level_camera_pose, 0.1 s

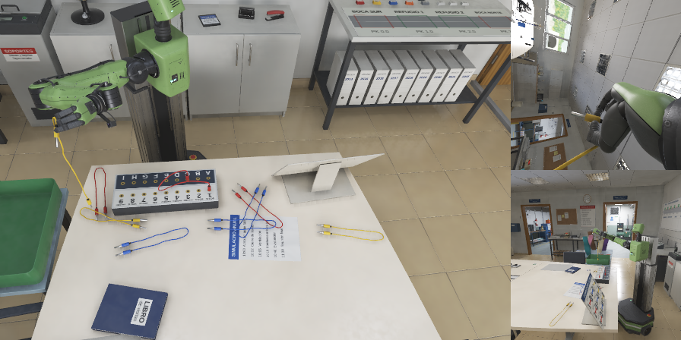R -504 757 724, -79 9 -61, 44 -60 -67, 2, tips 19 34 106, 19 57 108, 7 45 63, -10 43 56. Base. Camera 1358, 6 77 63, 100 -8 0
R374689431421509439544440433002t500500500i500500500m500500500r500500500 B500500500

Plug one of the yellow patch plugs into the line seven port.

R374689431421509439544440433000t501510495i501491495
